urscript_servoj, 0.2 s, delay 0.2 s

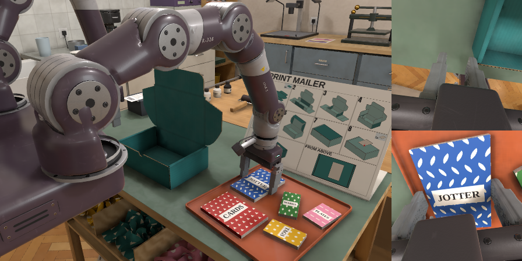R joints 7 67 9 74 9 30 -8, 539 -231 21, 2 8 -100, -12 -99 -8, 94. L joints 10 28 24 113 2 16 -12, 386 244 130, 1 -1 -100, -1 -100 1, 30. Torso joints 768. Base. Camera -140 -610 524, 67 61 -41, 67 -74 -2
servoj([0.1250, 1.1636, 0.1549, 1.2863, 0.1567, 0.5294, -0.1356]) # right
rq_move(1) # right
servoj([0.1740, 0.4819, 0.4106, 1.9677, 0.0281, 0.2736, -0.2117]) # left
rq_move(175) # left
set_torso([0.768])
set_base([0.000, 0.000, 0.0000])

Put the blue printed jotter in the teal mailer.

servoj([0.0835, 1.1784, 0.1502, 1.2762, -0.0074, 0.5267, 0.0470]) # right
rq_move(0) # right
set_base([0.000, 0.000, 0.0001])
